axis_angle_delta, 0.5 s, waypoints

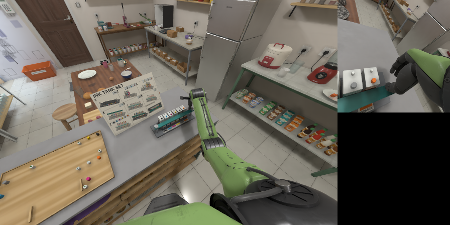R 661 -291 96, 0 0 -100, 93 -37 0, 28, tips 19 26 124, 23 69 125, 6 69 126, -10 40 66. Base. Camera 127 -15 683, 65 -14 -75, -21 -98 0

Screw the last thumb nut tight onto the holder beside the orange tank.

position: -2.0 -1.0 -0.1; rotation: -0.20 0.07 -0.98 1.8; gripper: 2.8; thumb: -0.5 0.0 0.0; middle: 0.0 -0.1 -0.1; ring: 0.0 0.0 0.0
base: 0.0 0.0 0.0
